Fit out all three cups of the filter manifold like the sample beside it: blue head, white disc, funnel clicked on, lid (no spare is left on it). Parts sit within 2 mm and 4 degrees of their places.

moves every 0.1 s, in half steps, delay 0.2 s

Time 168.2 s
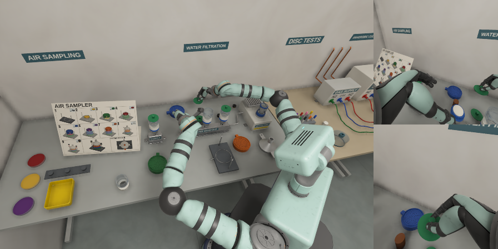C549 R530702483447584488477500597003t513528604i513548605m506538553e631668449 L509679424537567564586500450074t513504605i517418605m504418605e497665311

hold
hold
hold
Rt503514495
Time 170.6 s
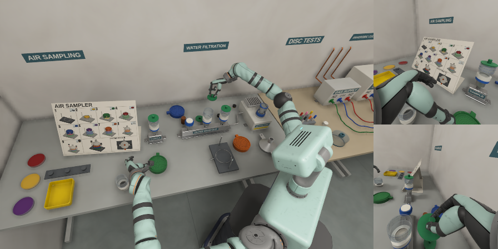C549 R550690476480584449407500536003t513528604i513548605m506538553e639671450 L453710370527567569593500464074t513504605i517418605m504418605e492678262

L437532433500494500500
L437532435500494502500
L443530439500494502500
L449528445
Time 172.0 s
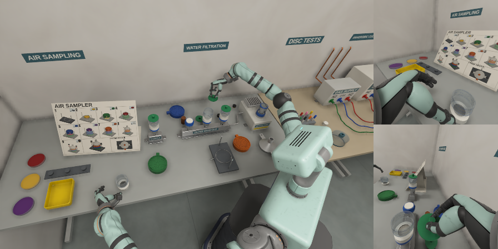C549 R550690476481584449406500535003t513528604i513548605m506538553e638671450 L427724344522567571596500471074t513504605i517418605m504418605e495689256

R504498498
hold
hold
hold
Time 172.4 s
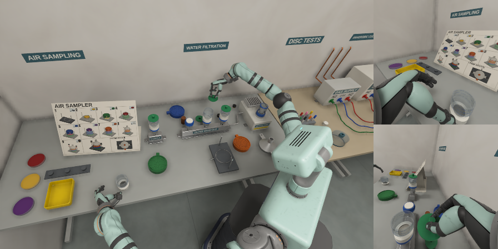C549 R550690476481584449406500535003t513528604i513548605m506538553e639672450 L427724344522567571596500471074t513504605i517418605m504418605e495689256

R495498478 L511508521
R486500455502500502500 L520520543
R483502443 L522526551498498502500e490502532
R481506439502500502500e512496499 L520526549e490502536
R483508445502500502500 L518522543500500500500e492510534
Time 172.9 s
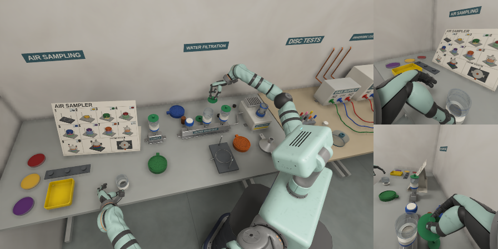C549 R548690470481584450406499535003t513528604i513548605m506538553e642672450 L429727350521567571596500471074t513504605i517418605m504418605e493690260

R486510453 L514518533t500498500i500502500m500503500e495512530
R492514468500500502500 L511514523t500496500i500505500m500505500e495510524
R497514482 L507506516m500505500
R500512492 Lt500497500i500504500m500505500
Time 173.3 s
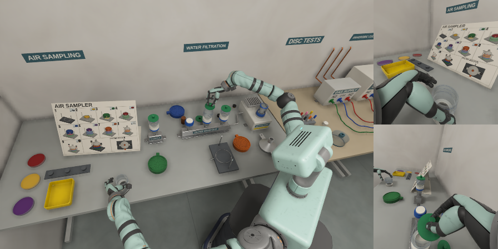C549 R544693459480585451406498535003t513528604i513548605m506538553e644671449 L433733359521567571596500472072t513503605i517419605m504419605e492691265

R502510498 Lt500497500i500504500m500505500
R502512498 L502496498t500497500i500504500m500505500
R502510498 Lt499497500i500504500m500505500
R502504498 Lt499497500i500504500m500505500
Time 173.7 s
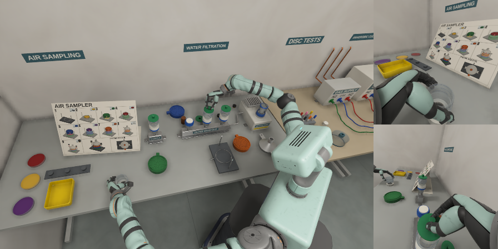C549 R544697458479585451406497535003t513528604i513548605m506538553e645673450 L433734361521567571596500472061t513499605i517424605m504425605e492691266

R502502498 Lt500497500i500504500m500505500
Lt500502500i500504500m499500500
Li500504500m500499500
Lt500497500i500501500m500501500
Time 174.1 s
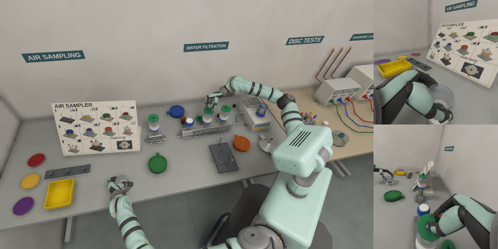C549 R544699458479585451406497535003t513528604i513548605m506538553e645673450 L433734361521567571596500472056t513497605i517429605m504429605e492691266

Lt500490500i500503500m500504499
Lt501484500i500506500m500506499
Li500508499
Rt501510497i502490497 L502492498t501482499i500511499m500506499
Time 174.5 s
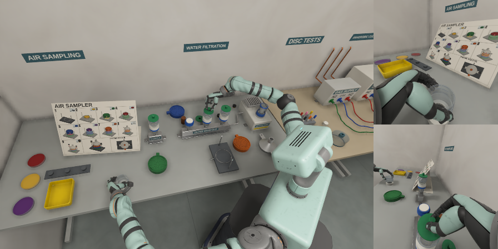C549 R544699458479585451406497535003t513528604i513548605m506538553e645673450 L433734361521567571596500472054t513496605i517430605m503430605e492691266

R502500498t500504499i500497499 L504474500t502469495i500520497m500511498
Rt500499500i500501500 L508452506500502500500t503457489i500526494m500515496
Rt500498500 L525438523500506500500i499527494
R502500500t500498500i500501500 L544434540500508500500t503456488i499529493m501517496
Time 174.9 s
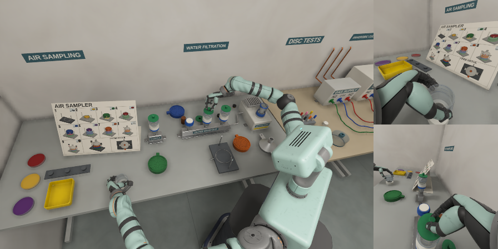C549 R544699458479585451406497535004t514527604i513550606m506538553e645673450 L433729362521567571596500471052t513495605i518430605m503430605e492689266

Rt500498500i500502500 L557442555500508500500
R502494500t500494500i500507500m500500501 L567454565500508500500t503457487
R506476508t499490500i499510500m500501503 L573462570500508500500
R511458521500502500500t499493500m500499504 L573466570502508500500
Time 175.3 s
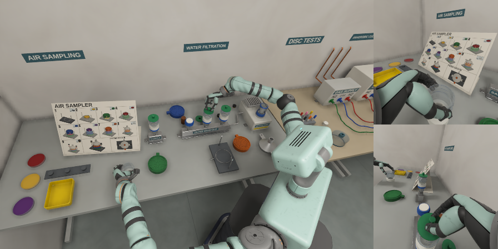C549 R544699458479585451406497535009t514524604i513552605m506538553e645673450 L445717373525567569594500466052t513494605i517431605m504430605e491682269

R514454543500506500500t500497500m500498507 L573470570502508500500
R513468563500510500500 L573472568500508500500e496490552
R507510568500512500500t500501500m499500505 L573472570500508500500
R503552566498514498500m499500502 L573470572500508500500
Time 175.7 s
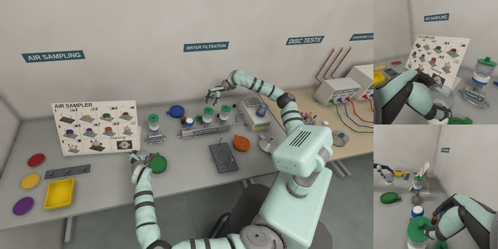C549 R546691467477585452408497539019t513518604i512561606m506536560e643671449 L461711389529567568592500460052t513494605i517431605m504430605e490680278

R501576560498514498500m500500502 L573472570500510500500
R499582554500514500500m500500501 L571470569502510500500
R500584546500514500500 L571470567502508500500
R500586542500514500500 L573470568500508500500
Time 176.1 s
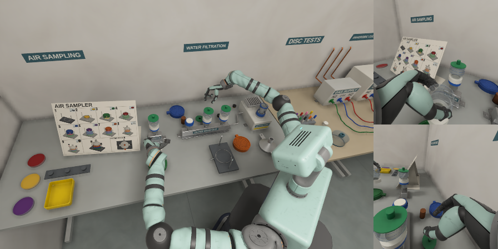C549 R546706482473584452412499548018t513518604i512561606m505536562e639678450 L477705405534567566589500454052t513494605i517431605m504430605e490678291

R500582538502512498500e472536499 L573470568500508500500e518484575
R500574532502512498500 L569470567502508500500e521484573
R499560524500510500500 L565472563502506500500
R499546516500508500500 L561474557500506500500
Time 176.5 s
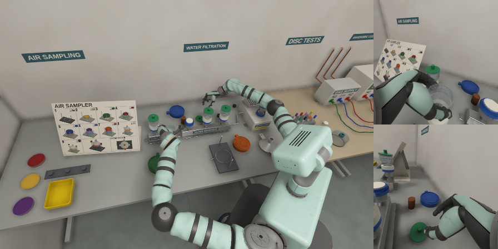C549 R546725491470584455417500556018t513518604i512561606m505536562e634686450 L493699421538567564586500448052t513494605i517431605m504430605e494675306

R502524506 L552478547500506500500
L542482536502504500500
L525486519502502500500
hold
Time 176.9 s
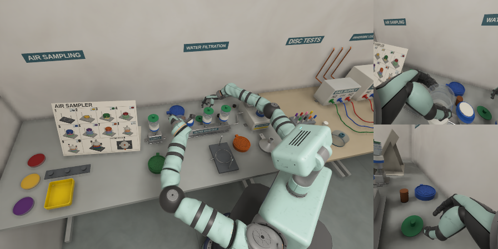C549 R546732494468584456419500559018t513518604i512561606m505536562e632690449 L505695433541567562584500445052t513494605i517431605m504430605e499673318

hold
hold
hold
hold
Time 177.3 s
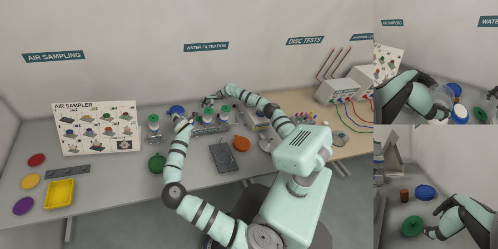C549 R545732494468584456419500559018t513518604i512561606m505536562e632690449 L505694434541567562583500445052t513494605i517431605m504430605e500673319

R500494496
L500498494
hold
hold
hold
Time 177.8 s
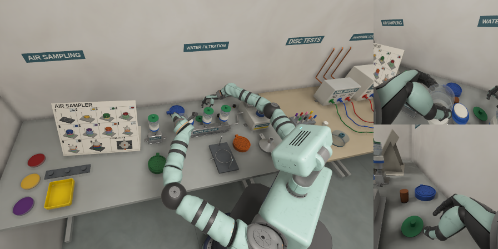C549 R545732494468584456419500559018t513518604i512561606m505536562e632690449 L505695434541567562583501445052t513494605i517431605m504430605e499673319

L513496515
L528498535
L536502550
L536506552500500500500
L532508546
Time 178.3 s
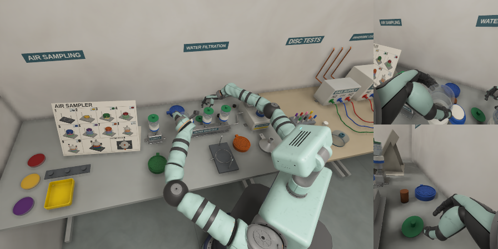C549 R545732494468584456419500559018t513518604i512561606m505536562e632690449 L509695439541567562583500445052t513494605i517431605m504430605e504674327

R500494494 L526510535e536502542
L517512521
L510512508
L504512500
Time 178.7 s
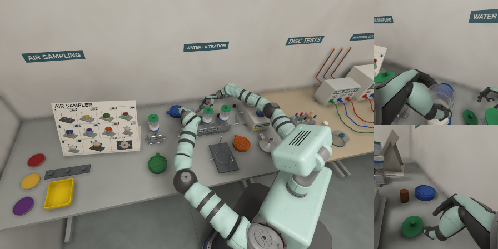C549 R545732494468584456419500559018t513518604i512561606m505536562e632690449 L516698450541567562583500445052t513494605i517431605m504430605e511674335

L502514498
L502516496
L502516496
L500518496
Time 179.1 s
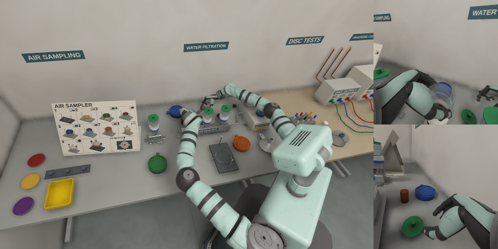C549 R545732494468584456419500559018t513518604i512561606m505536562e632690449 L516702451541567562583500445052t513494605i517431605m504430605e512677336

L500520494
L500520494
L502526498
L502528498
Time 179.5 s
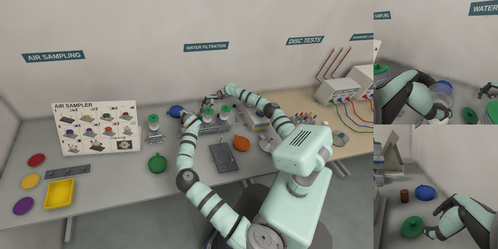C549 R546731493468584456419500559018t513518604i512561606m505536562e632690449 L516705450541566563583501445052t515494605i518430605m504430605e511679335

L502530500
L502528502
L502526500
L502512500
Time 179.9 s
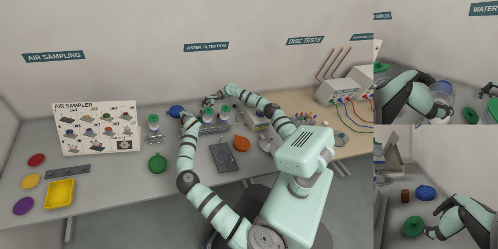C549 R546731493468584456419500559018t513518604i512561606m505536562e631690449 L516706450541566563583502445051t518494605i519430605m506430605e512680335

L502498502
L502488500
L502482498
L502484496t502457487
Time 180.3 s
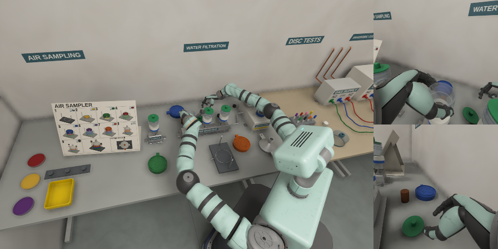C549 R545732494468584456419500559018t513518604i512561606m505536562e631690449 L516705451541567562583501445052t516494605i518430605m504430605e512679336

hold
hold
hold
hold
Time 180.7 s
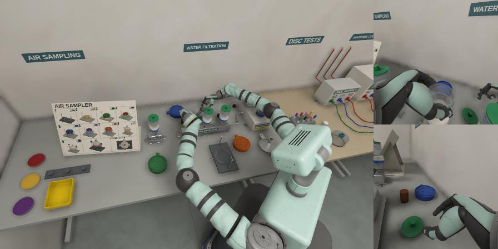C549 R545731494468584456419500559018t513518604i512561606m505536562e632690449 L516703451541567562583500445052t515494605i517430605m504430605e512678336

L502504496t502468494i500521496m500512498
L502508496t500491500i500506500m500504500
Lt500501500i500499500m500499500
L502500494t500501500i500498500m500499500
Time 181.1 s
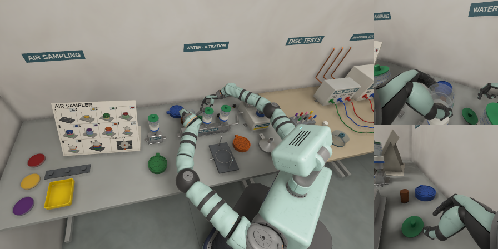C549 R545732494468584456419500559018t513518604i512561606m505536562e632690449 L516704451541567562583500445052t515494605i517430605m504430605e512679336

Lt500501500i500498500m500498500
L500498496t500501500i500498500m500498500
Lt500506499i500494500m500494500
L500492494t499510499i500489500m500489500
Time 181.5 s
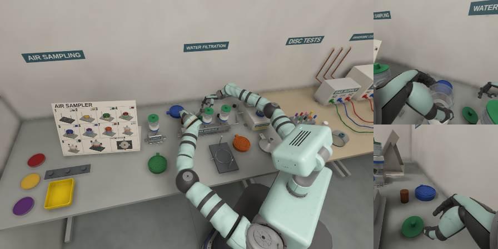C549 R545731494468584456419500559018t513518604i512561606m505536562e632690449 L516705450541567562583500445057t514497605i518428605m504428605e512679336

L491470482t499508500i500490500m500490500
L482448465t499501500i500497500m500496500e477470473
L478438451498500500500t499502501i500496500m500495500
L481438439t500505499i500494499m500493500
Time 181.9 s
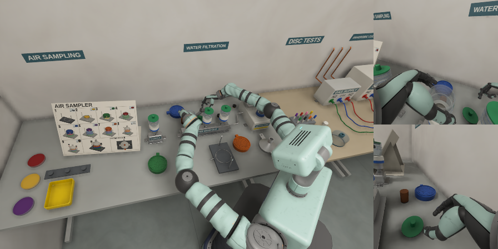C549 R545732494468584456419500559018t513518604i512561606m505536562e632690449 L515701448541567562583500445077t513506604i518417605m503418605e509675332

L496450424498500500500
L512464412496500502500t500504499
L525476405496502502500
L533482405496502502500
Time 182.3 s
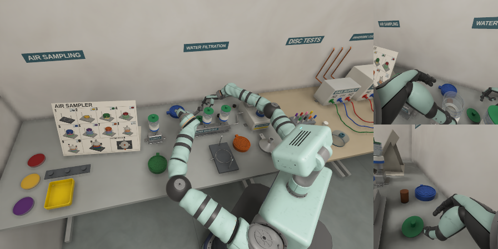C549 R545731494468584456419500559018t513518604i512561606m505536562e632690449 L512689434540568562584500445081t513510603i518412604m503411605e500668319

L532486411
L530490421e485480445
L523492437496502500500
L516494455
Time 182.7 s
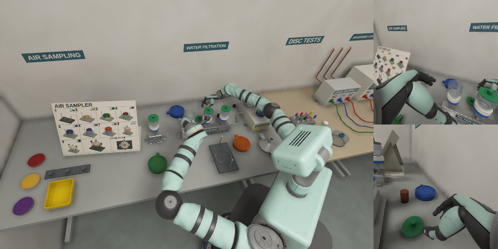C549 R545731494468584456419500559018t513518604i512561606m505536562e632690449 L518686415539569560584501445081t513511603i518411604m503411605e494664304

L509496474
hold
hold
hold
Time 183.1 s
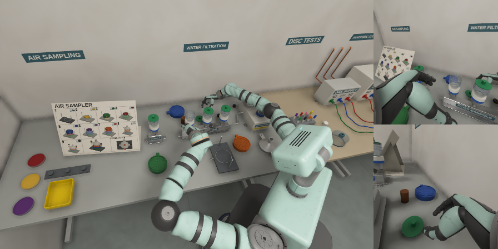C549 R545731494468584456419500559018t513518604i512561606m505536562e632690449 L521685407539570559583500445081t513511603i518411604m503411605e494662300

R489512485
R479528475
R475534469
R477534469
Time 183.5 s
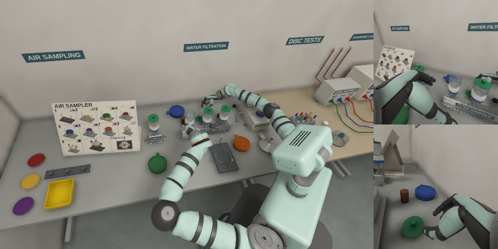C549 R544734492468584456419500558018t513518604i512561606m505536562e631692449 L521685407540571559583500444081t513511603i518411604m503411605e494662300

R481530471
R485522475t500503500i501496500
R489514481t500505500i501494500 L502496496
R493508486i500494500
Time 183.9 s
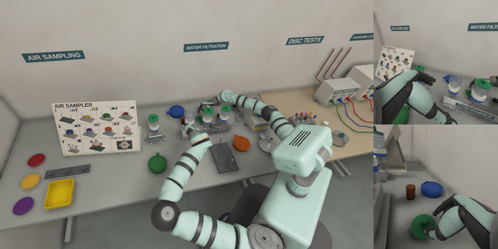C549 R539742486468584456419500558018t513518604i512561606m505536562e630695448 L521685407540571559583499444081t513511603i518411604m503411605e494662300

R498504490t500504500i500494500
Rt500504500i500494500
Ri500494500
Rt500504500i501494500
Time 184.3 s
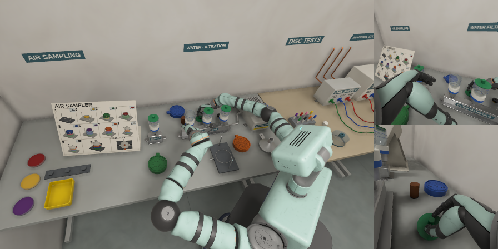C549 R537744484468584456419500559009t513523604i513554606m505536562e630696448 L521685407540571559583499444081t513511603i518411604m503411605e494662300

Rt500504500i501493500
Rt500502500i501496499
Rt500507498i501492497m500500499
Rt501512496i502488495m500500497
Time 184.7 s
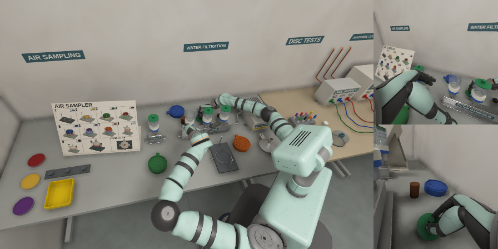C549 R537744484468584456419500559005t513526605i513549607m505536562e630696448 L521685407540571559583500444081t513511603i518411604m503411605e494662300

Rt501514495i502487494
Rt501515495i502486494m500500497
R500492496m500500497
R500474496
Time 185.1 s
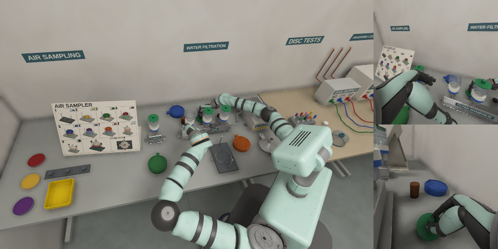C549 R537744484468584456419500559003t513527604i514548605m505537560e630696448 L521685407540571559583499444081t513511603i518411604m503411605e494662300

R500454496m500500497
R500432496500498500500
R500416494e498456506
R498406492500498500500t502514496m500500498
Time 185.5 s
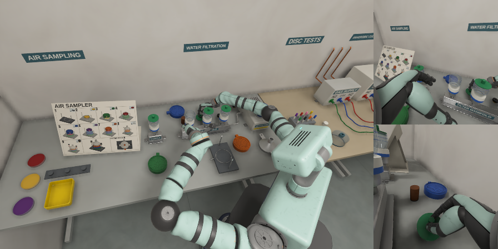C549 R537738484468584456419500558003t513527604i513548605m505537557e631692449 L521685407540571559583499444081t513511603i518411604m503411605e494662300

R495402488500496500500
R489406479500496500500
R485406471500496500500t502515495m500501498
R482408465500496500500
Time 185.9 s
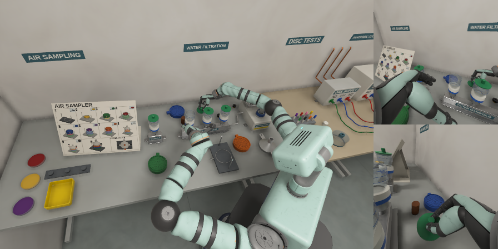C549 R536718482469584455417500556003t513527604i513548605m505537555e631681450 L521685407540571559583500444081t513511603i518411604m503411605e494662300

R480412461
R480422459500498500500
R480434459500496500500
R482450463
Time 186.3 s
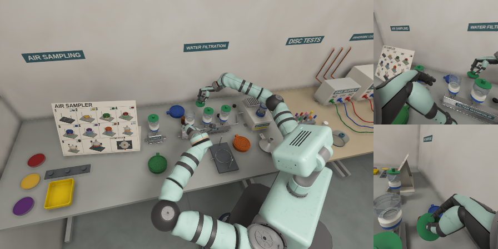C549 R532699475470584454416500555004t513527604i513548605m505538553e630673449 L521685407540571559583499444081t513511603i518411604m503411605e494662300

R485466471e482480497
R491482484
hold
hold
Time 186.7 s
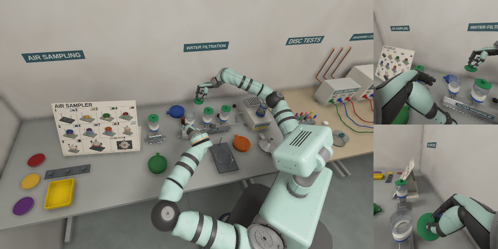C549 R528690469471584454415500553004t513527604i513548605m505538553e627668449 L521685407540571559583499444081t513511603i518411604m503411605e494662300

hold
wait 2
R502498496
hold
hold
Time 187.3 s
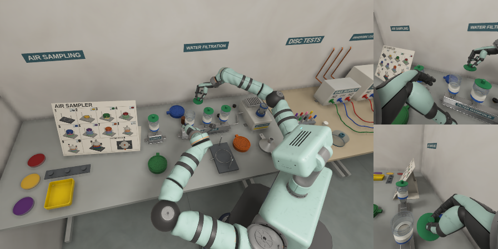C549 R528690469471584454415500553004t513527604i513548605m505538553e628669449 L521685407540571559583499444081t513511603i518411604m503411605e494662300

hold
R487500477t503515495i502486495
R474504457
R469504446
R467504442
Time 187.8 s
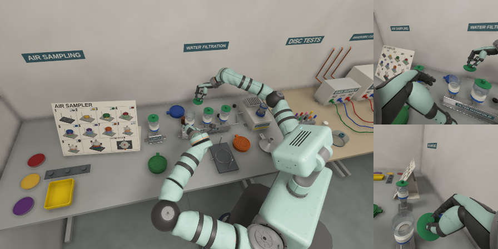C549 R526690466471584454415500553003t513527604i513548606m505538553e627669449 L521685407540571559583500444081t513511603i518411604m503411605e494662300

R469508446498498498500
R476510457
R485512471500500500500
R493512484
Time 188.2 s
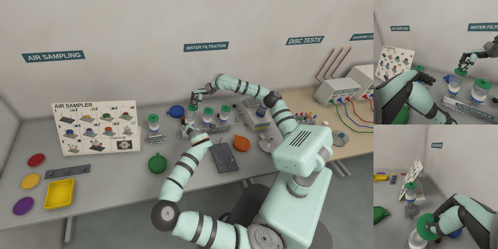C549 R519693455472584453415502553003t514527604i513548606m505538553e622669448 L521685407540570559583499444081t513511603i518411604m503411605e494662300

R498512490
R500512496
R500512498
R500510498
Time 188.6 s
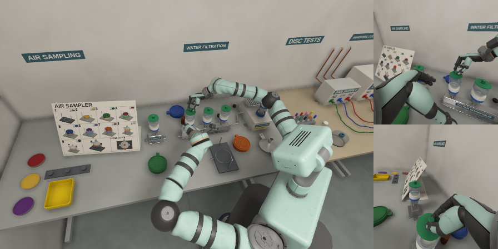C549 R517696452472584453415501553003t514527604i513548606m505538553e622670448 L521685407540571559583499444081t513511603i518411604m503411605e494662300

R502506498
R502502496
hold
hold
